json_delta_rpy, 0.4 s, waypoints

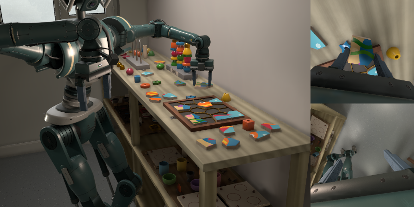R 357 -394 260, 0 0 -100, 0 -100 0, 110. L 392 451 82, 0 0 -100, 98 19 0, 65. Base. Camera 962 -1209 597, -42 84 -33, 90 44 -3

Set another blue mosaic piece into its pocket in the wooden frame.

{"right": {"position": {"x": 0.0, "y": -0.1, "z": -0.1}}, "left": {"position": {"x": -50.4, "y": -146.6, "z": -4.1}, "rotation": {"roll": 0.2, "pitch": 0.6, "yaw": 26.6}, "grip": 0.56}, "base": {"forward": -0.1, "left": 0.1, "turn_left": 0.0}}
